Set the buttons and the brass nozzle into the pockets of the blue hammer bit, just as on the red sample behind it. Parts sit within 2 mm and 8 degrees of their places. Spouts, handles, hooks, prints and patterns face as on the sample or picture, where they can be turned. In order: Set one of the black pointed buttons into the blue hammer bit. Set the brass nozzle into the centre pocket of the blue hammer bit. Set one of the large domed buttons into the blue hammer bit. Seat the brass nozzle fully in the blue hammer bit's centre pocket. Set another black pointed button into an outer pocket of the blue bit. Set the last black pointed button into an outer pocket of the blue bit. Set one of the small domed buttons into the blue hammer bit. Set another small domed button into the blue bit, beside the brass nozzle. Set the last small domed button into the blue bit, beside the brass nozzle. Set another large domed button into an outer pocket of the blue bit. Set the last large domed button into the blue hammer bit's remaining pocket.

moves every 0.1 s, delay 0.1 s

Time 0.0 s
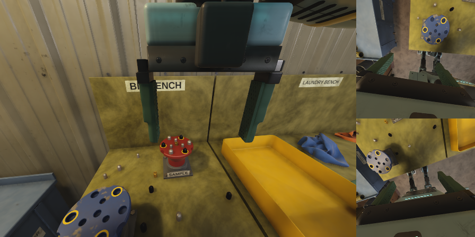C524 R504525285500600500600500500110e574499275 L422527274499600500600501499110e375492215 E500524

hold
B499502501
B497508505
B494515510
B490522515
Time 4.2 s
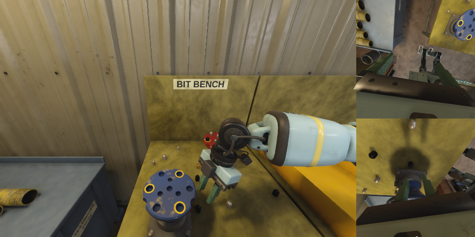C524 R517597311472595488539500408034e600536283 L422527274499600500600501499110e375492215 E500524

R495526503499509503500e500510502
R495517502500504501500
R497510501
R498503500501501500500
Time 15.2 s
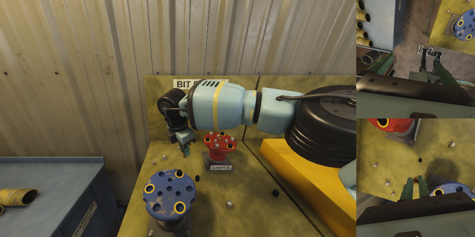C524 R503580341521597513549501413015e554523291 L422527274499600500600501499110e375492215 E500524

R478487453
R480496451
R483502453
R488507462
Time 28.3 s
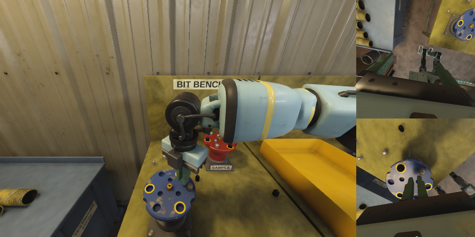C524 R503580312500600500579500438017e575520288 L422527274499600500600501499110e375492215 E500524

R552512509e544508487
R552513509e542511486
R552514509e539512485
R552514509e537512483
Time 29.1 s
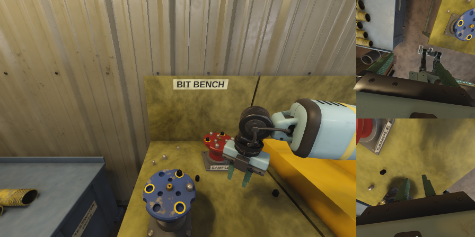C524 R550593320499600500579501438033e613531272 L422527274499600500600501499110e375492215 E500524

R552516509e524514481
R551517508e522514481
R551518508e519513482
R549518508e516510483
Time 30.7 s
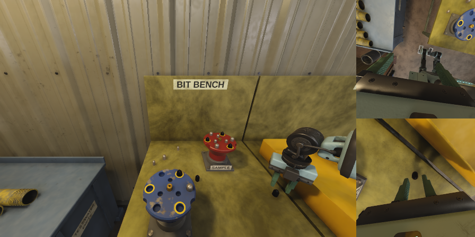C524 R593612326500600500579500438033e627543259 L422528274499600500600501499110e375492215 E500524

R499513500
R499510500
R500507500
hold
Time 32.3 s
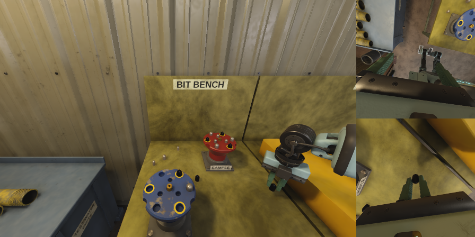C524 R581604325500600500579500438018e623537263 L422527274499600500600501499110e375492215 E500524

R452474493e482483516
R451476493
R450477493
R449478493
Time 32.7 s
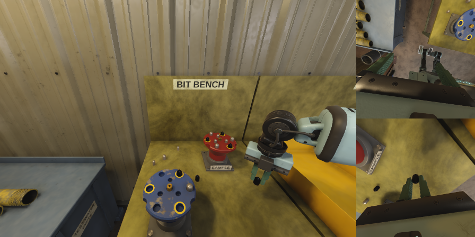C524 R560592322500600500579500438018e614531271 L422527274499600500600501499110e375492215 E500524

R448480493e470484519
R447481492e467482518
R447482492500500501500e465483517
R446482492
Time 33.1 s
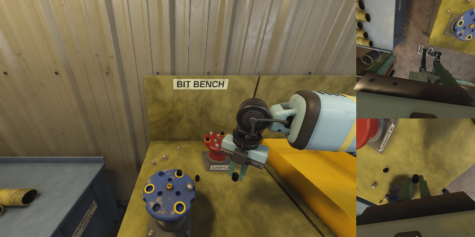C524 R537584319501600500579500438018e600523279 L422527274499600500600501499110e375492215 E500524

R446484492
R446485492
R446487492e455487511
R446488492
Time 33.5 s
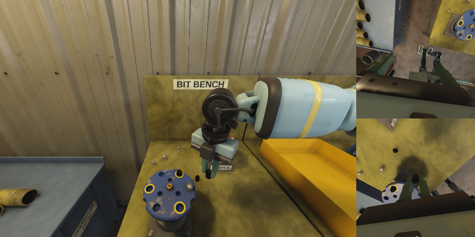C524 R517578316500600500579500438018e587520284 L422527274499600500600501499110e375492215 E500524

R445491491
R445493492
R445498492
R448504492
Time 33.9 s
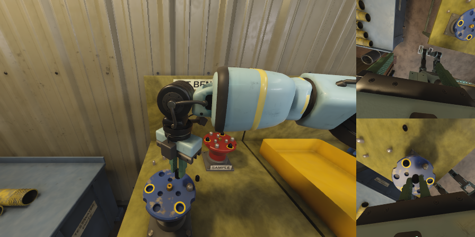C524 R491573312500600500578500438018e560517288 L422527274499600500600501499110e375492215 E500524

R460512494e463504500
R475517497
R489515499
R497510500
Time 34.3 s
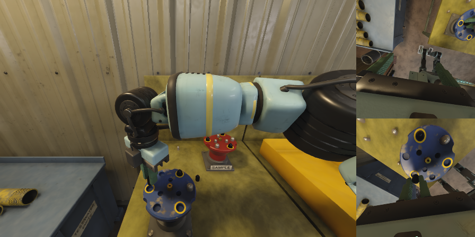C524 R475579310500600500579500438018e549519289 L422527274499600500600501499110e375492215 E500524

R500505500
hold
hold
R501500500
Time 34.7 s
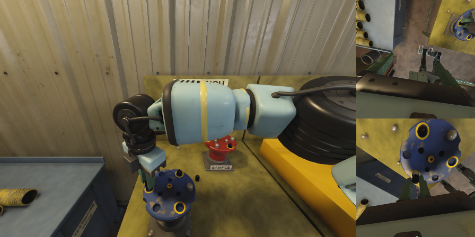C524 R475581310500600500579500438018e548520289 L422527274499600500600501499110e375492215 E500524

hold
hold
hold
R500503501
R500507501
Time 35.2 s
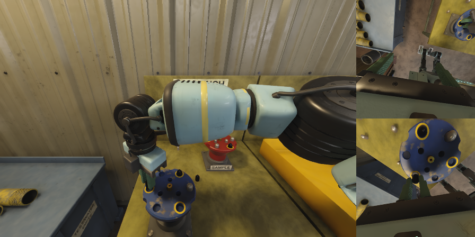C524 R475581310500600500579500438018e549520289 L422527274499600500600501499110e375492215 E500524

R500509501
R500509501
R501510500
R501514500
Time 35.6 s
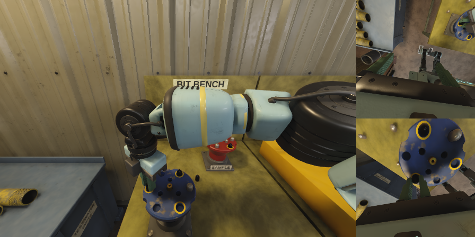C524 R475584311500600500579500438018e549522290 L422527274499600500600501499110e375492215 E500524

R502517500
R502518500
R503516500
hold
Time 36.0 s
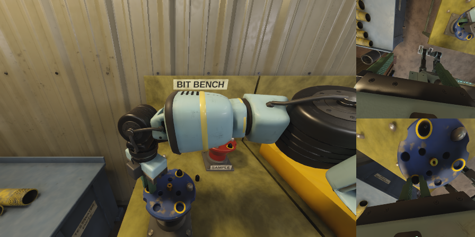C524 R475587311499600500578501438018e549523291 L422527274499600500600501499110e375492216 E500524

hold
R501508500
R500502500500500499510
R500501500500500500508
R500501500500500500500
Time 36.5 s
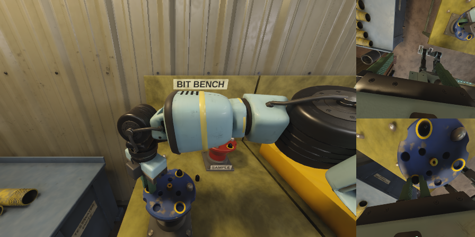C524 R475586311500600500579500438020e549523290 L422527274499600500600501499110e375492215 E500524

hold
R500499501
R501490501500499500500
R503480502500498500500
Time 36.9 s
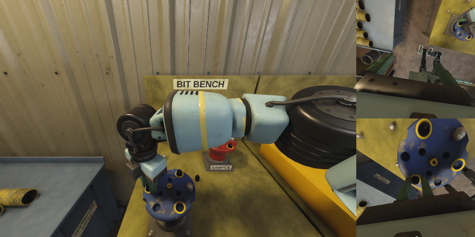C524 R475587311500600500579500438026e549523290 L422527274499600500600501499110e375492215 E500524

R513475509500496500500
R524477517500494500507
R535487525500493500500e526496500
R540499529500492500500e529502502
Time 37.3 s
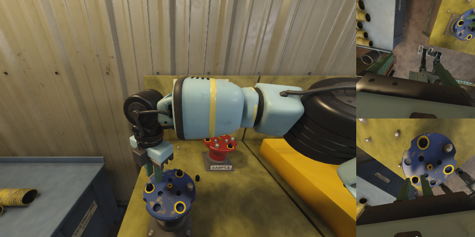C524 R483577316500600500583500444033e556520290 L422527274499600500600501499110e375492215 E500524

R540509531500492500500e528510504
R539516530500492500500e527514504
R536523528500492499500e523515503
R534528527500492499500
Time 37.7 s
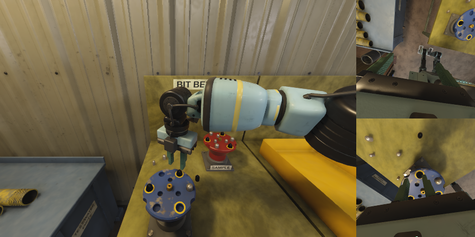C524 R498580327499600500588501453033e565523291 L422527274499600500600501499110e375492215 E500524

R530533524500491500500
R527536522501492500500
R522538519501492500500
R517538516500492500500
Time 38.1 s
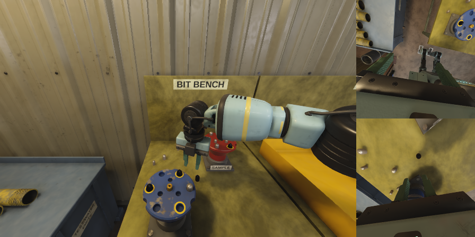C524 R511594337500600500593500464033e573532292 L422527274499600500600501499110e375492215 E500524

R513532512500495499500
R508523508500497499500
R504514505
R502508502
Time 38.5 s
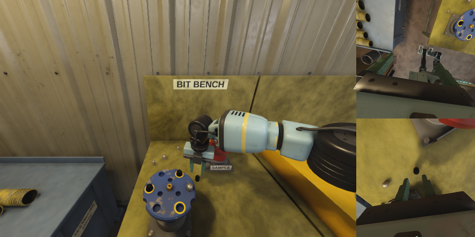C524 R517608343500600500596500473033e574541294 L422527274499600500600501499110e375492215 E500524

hold
R500501500
hold
R500500500
hold
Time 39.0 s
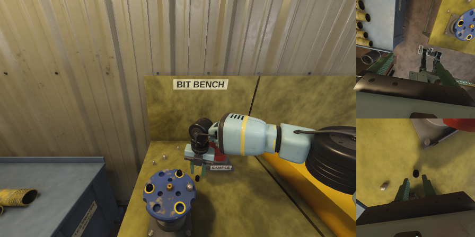C524 R518610343500600500596500473033e574542294 L422527274499600500600501499110e375492215 E500524

hold
R501505501
R501511502
R501514501
R501513501
R501511500
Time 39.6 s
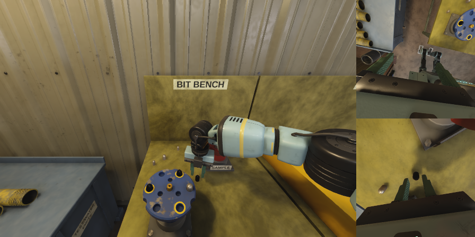C524 R518614344500600500596500473033e574545294 L422527274499600500600501499110e375492215 E500524

R500507500
hold
R500501500
R500500500500500500467
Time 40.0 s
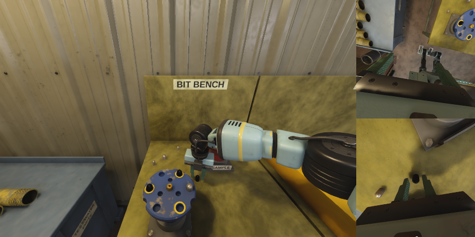C524 R518617344500600500596500473033e574545295 L422527274499600500600501499110e375492215 E500524

hold
R500500500
hold
R500498500
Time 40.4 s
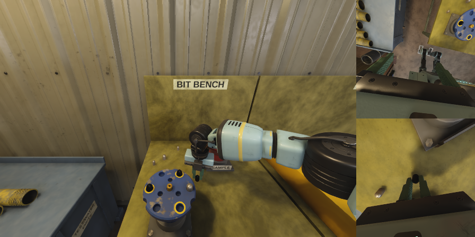C524 R518617344500600500596500473018e574546295 L422527274499600500600501499110e375492215 E500524

R498490498
R497478496e501484498
R495465493
R494456490
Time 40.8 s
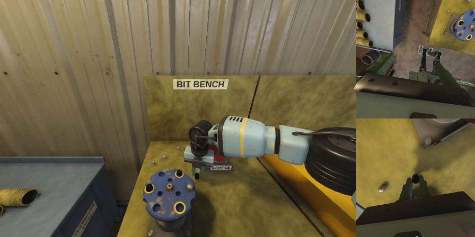C524 R517610343500600500596500473018e574542294 L422527274499600500600501499110e375492215 E500524

R492452486
R491453483500500501500
R489456478
R487459472500500500500
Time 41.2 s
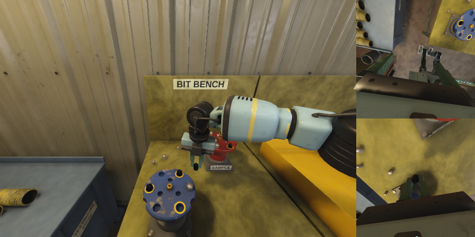C524 R514590336499600500596501473018e576532292 L422527274499600500600501499110e375492215 E500524

R485465466e499475492
R483471460e499475491
R482481456
R481489454
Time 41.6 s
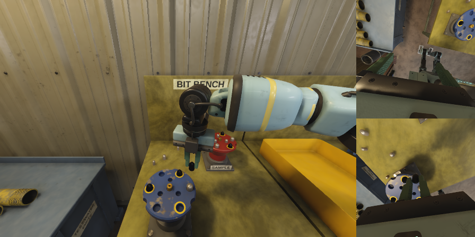C524 R506576319500600501596500473018e576520288 L422527274499600500600501499110e375492215 E500524

R482499454
R484506456
R488511466e495496499
R492512478
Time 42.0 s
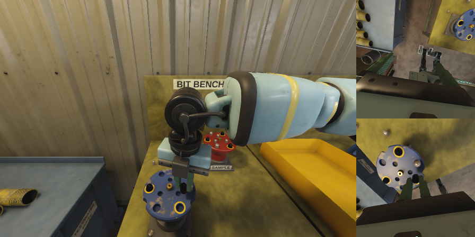C524 R500576302500600501596500473018e575517287 L422527274499600500600501499110e375492215 E500524

R496510489
R499507497
hold
R500502501
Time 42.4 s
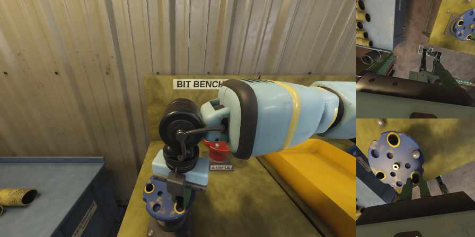C524 R498580298500600500596500473018e573517287 L422527274499600500600501499110e375492215 E500524

R500501500
hold
hold
hold
R500503499
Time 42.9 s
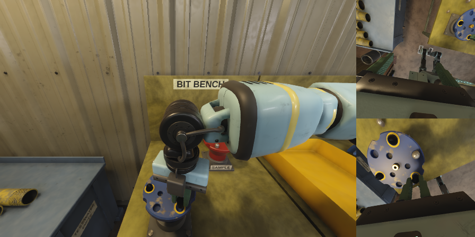C524 R498581298500600500596500473018e573518287 L422527274499600500600501499110e375492215 E500524

R499507499
R499509499
R499509500
R500511500
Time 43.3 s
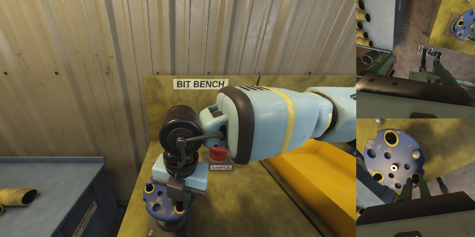C524 R498583297500600500596500473018e573519288 L422527274499600500600501499110e375492215 E500524

R501513500
R502516500
R503516500
R503515500
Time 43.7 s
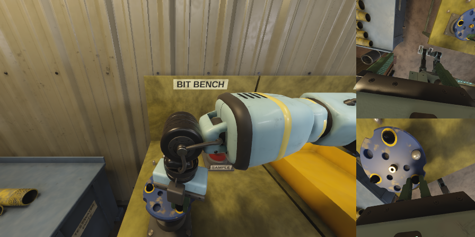C524 R498587298499600501596501473019e573521289 L422527274499600500600501499110e375492216 E500524

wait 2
R501507500
R500502500500500499510
R500501500500500500508e500497499
hold
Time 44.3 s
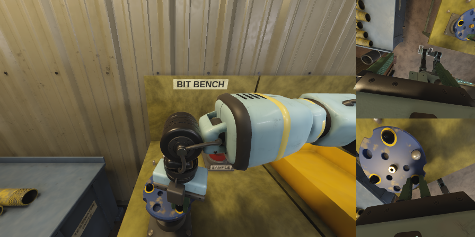C524 R497586297500600501596501473024e573521289 L422527274499600500600501499110e375492215 E500524

R501500500500500500500
R500499500
R500492500
R500483500
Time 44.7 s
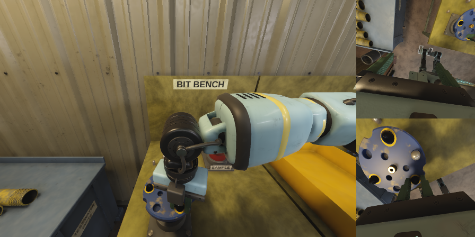C524 R498587297500600500596500473026e573520288 L422527274499600500600501499110e375492215 E500524

R500473500
R500467500
R500466500e500484492
R500470500e499485492
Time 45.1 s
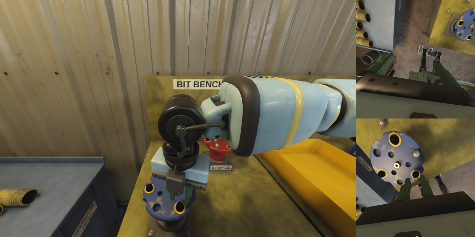C524 R498576297500600501596500473026e573516286 L422527274499600500600501499110e375492215 E500524

R500478499
R500486499
R500493500
hold
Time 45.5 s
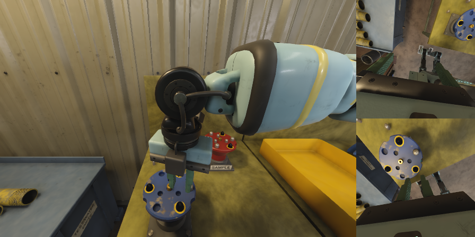C524 R498566297500600501596500473026e573511284 L422527274499600500600501499110e375492215 E500524

hold
hold
B501500503
B502499513
B504499528
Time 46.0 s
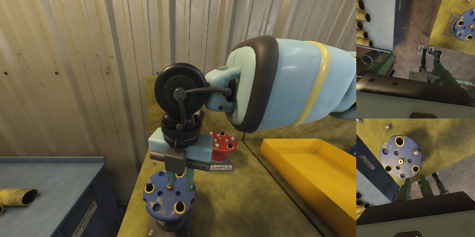C524 R498565297500600501596500473026e572511285 L422527274499600500600501499110e375492214 E500524

B506499543
B509498555
B510498564
B511498570
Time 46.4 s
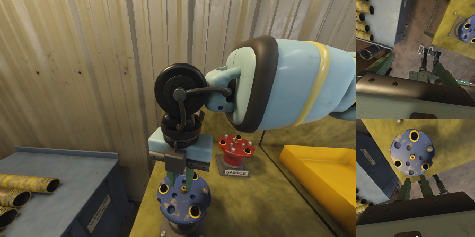C524 R498565297500600501596500473026e571511286 L422527274499600500600501499110e375492213 E500524

B511498573
B511498573
B511498569
B510498562
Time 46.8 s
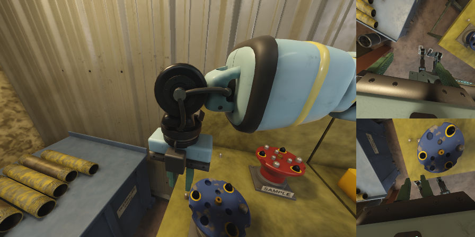C524 R498565297500600500596500473026e573511284 L422527274499600500600501499110e375492215 E500524

B508498553
B506498541
B504499528
B502500513
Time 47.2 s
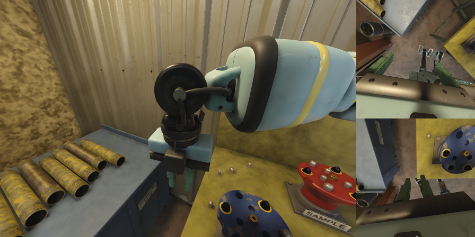C524 R498565297500600500596500473026e573511284 L422527274499600500600501499110e375492215 E500524

hold
hold
hold
hold
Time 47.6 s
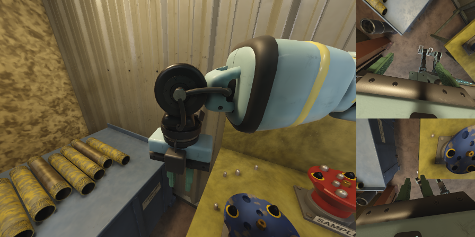C524 R498565297500600501596500473026e573511284 L422527274499600500600501499110e375492215 E500524

hold
R505507503499496500503
R511514506498492500500
R516520509497488500500
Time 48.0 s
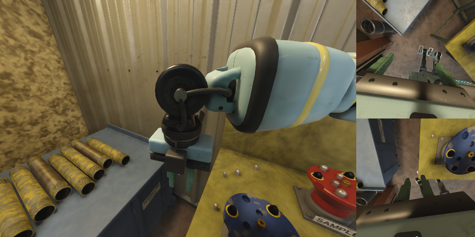C524 R499566298500600500597500475029e574512284 L422527274499600500600501499110e375492215 E500524

R519523511496485500500
R521526512495483500500
R521527512495482500500
R521526512495482500500e514519503
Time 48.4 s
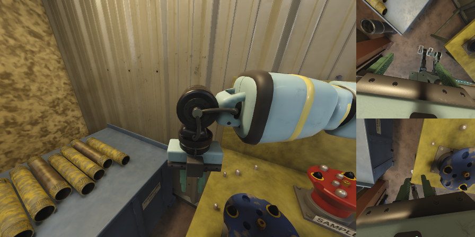C524 R506576302500600494600500496029e581521287 L422527274499600500600501499110e375492215 E500524

R521526512495483499500
R521527512495483499500
R520527512496482499500
R520527512496482498500
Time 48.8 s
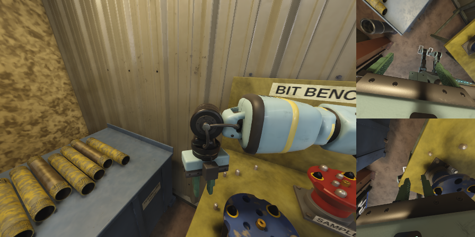C524 R515588307503599487598500522029e586530288 L422527274499600500600501499110e375492215 E500524

R520527511496482498500
R519527511496483498500
R518526511496484497500
R515524509497487497500
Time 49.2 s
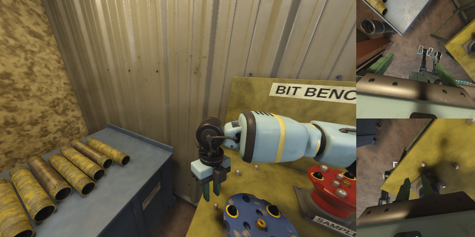C524 R525601312510598482587500550029e588540290 L422527274499600500600501499110e375492215 E500524

R511521507498490498500e500507501
R507514504
R502508502500498500500
R500504500
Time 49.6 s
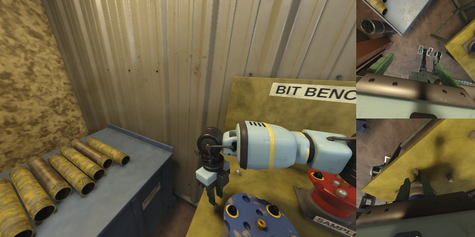C524 R529608315515597480580500560029e588542290 L422527274499600500600501499110e375492215 E500524

R500502500
hold
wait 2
E492504
E469514
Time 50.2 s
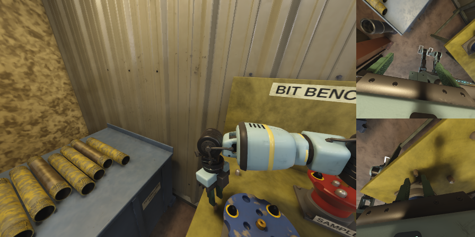C524 R529609315515597480580500560029e588543290 L422527274499600500600501499110e375492215 E500524

E437529
E404544
E381555
E373559
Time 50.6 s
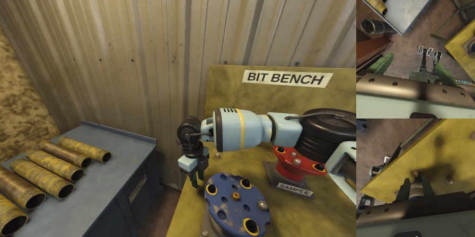C530 R510607320518597484565500576029e573540309 L414525258499600500598501520110e380490190 E488530

E382555
E407543
E443526
hold
